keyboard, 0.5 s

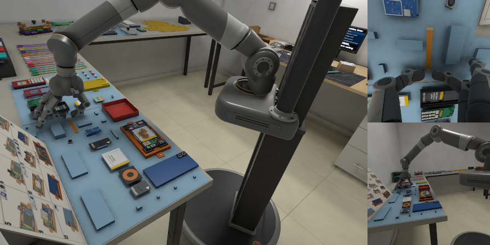R -402 515 734, -11 99 -8, -78 -14 -61, 14, tips 0 -21 158, 30 103 173, 0 17 161, -30 103 173. Base. Camera 534, 6 56 83, 99 -10 0

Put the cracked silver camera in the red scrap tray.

> d64 r31 s18 i1 l1 x2 thumb 0 1 -1 index 0 12 -10 ring 0 12 -10
